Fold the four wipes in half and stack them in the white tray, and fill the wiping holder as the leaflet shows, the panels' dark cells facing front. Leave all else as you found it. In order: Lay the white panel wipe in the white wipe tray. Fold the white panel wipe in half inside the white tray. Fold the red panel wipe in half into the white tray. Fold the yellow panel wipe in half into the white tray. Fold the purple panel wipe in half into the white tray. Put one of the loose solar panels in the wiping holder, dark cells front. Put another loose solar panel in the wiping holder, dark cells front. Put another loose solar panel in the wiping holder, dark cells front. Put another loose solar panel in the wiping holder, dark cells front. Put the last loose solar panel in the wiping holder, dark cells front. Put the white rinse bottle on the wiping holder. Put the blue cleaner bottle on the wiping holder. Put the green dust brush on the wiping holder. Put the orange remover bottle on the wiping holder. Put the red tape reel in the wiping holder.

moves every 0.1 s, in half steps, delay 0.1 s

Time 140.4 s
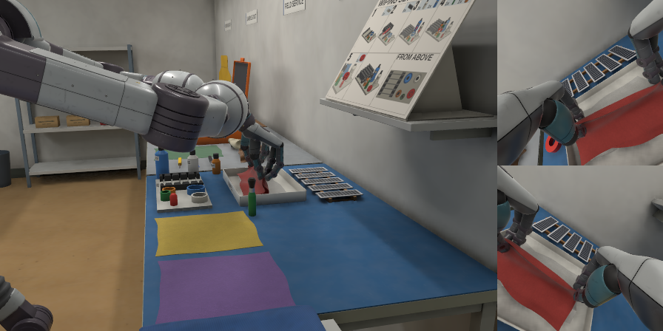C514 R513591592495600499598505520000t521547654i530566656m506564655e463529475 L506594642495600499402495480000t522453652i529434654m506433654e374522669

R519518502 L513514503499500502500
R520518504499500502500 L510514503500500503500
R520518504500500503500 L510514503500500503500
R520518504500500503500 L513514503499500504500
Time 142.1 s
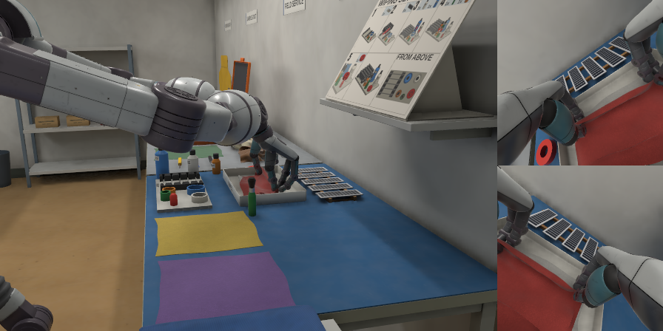C514 R523601594489599498597511520000t521547654i530566656m506564655e461531482 L513601643489599498403489481000t522453652i529434654m506433654e381526664

R509504502494500523500e498476537 L510502503494500523500
R508504499495500522500e504466534 L509502502497500523500
R504500501497500513500 L506500499499500514500
hold
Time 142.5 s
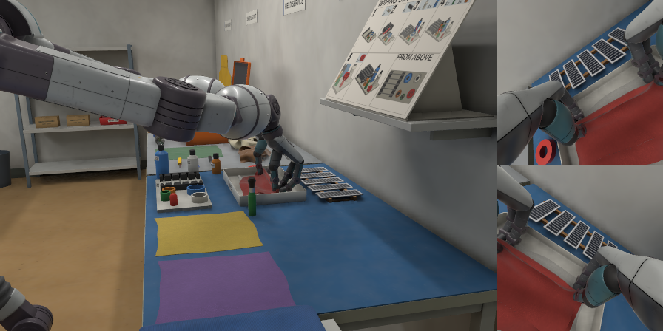C514 R524602594473596494594527519000t521547654i530566656m506564655e461525490 L514602643473596495406473481000t522453652i529434654m506433654e391526660

L499498502
hold
hold
hold
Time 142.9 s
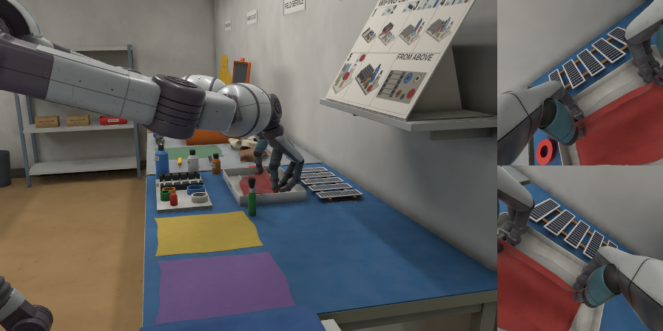C514 R524601594473596494594527519000t521547654i530566656m506564655e461525490 L514601643473596495406472481000t522453652i529434654m506433654e391526659

Rt500506498i499498499m500503500 Lt500499499i500499499m500496500
Rt500493499i500512500m500513500 Lt500509501i500489500m500488501
Rt500485499i499512498m500514499 Lt500516501i500482500m500484500
Rt500483500i500519500m500515500 Li500484501m500486501
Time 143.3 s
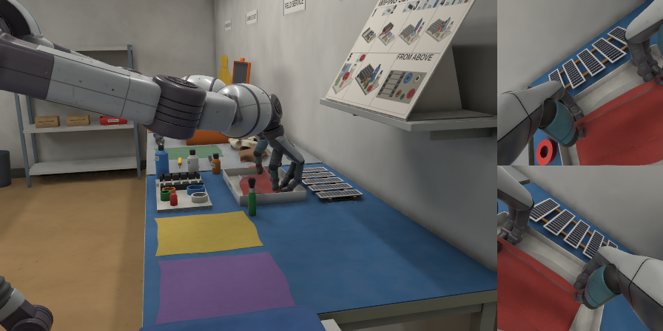C514 R524601594473596494594527519007t521544653i530571655m506572654e461525490 L514601643473596495406472481011t522458652i530427654m506425654e391526660

Ri500512500m500511500
Rt500496500 Lt500503500
hold
hold
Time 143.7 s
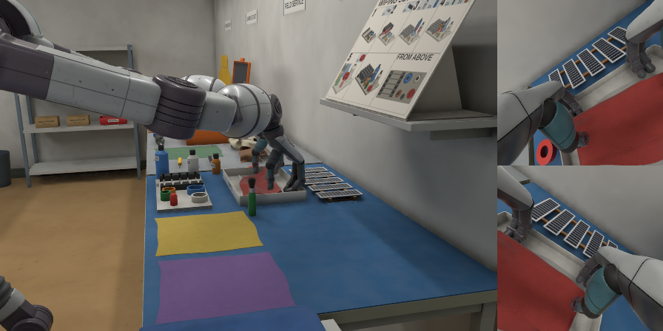C514 R524601594473596494594527519034t521530653i530585655m506585654e461525490 L514601643473596495406472481034t522469653i530415655m505415655e391526660

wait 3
R500494500t500497500i500503500m500503500 L500496500t500503501i500497500m500497500
R501488498501500498500t500494500i500507500m500508500 L502490501t500507501i500493500m500493500
R504482498t500491500i500509500m500510500 L500482503500500497500t500509500i500491500m500491500e497486507
R504478498501500498500t500489500i500510500m500510500 L500476503501500496500t500511500i500490500m500490500
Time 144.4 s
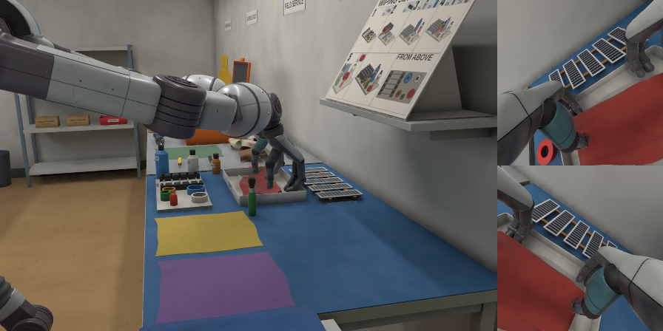C514 R524600594474596495594527519041t521528653i530589655m506589654e461525489 L514600643473596495406472481041t522472654i530412655m505411655e391525660

R504474498500500497500t500489500i500511500m500512500 L503474503t500511500i500489500m500490500
R501474498501500496500t500489500i500511500m500512500 L502476501500500497500t500511500i500489500m500489500
R494470498502500494500m500507500 L494472501499500494500
R487464497501500493500m500502500e511480473 L487464500502500491500
